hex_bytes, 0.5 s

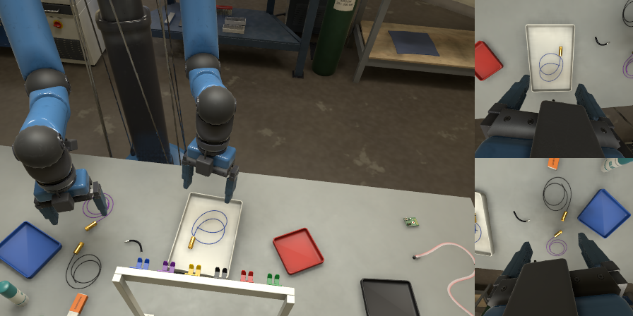R -324 683 396, 0 100 0, -97 0 -24, 94. L -38 661 454, -8 98 -20, -93 0 36, 94. Base. Camera 815, 4 77 64, 100 -5 0

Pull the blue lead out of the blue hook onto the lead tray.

8008008008008008000007A67FB7777FE84E7FF00E800800800
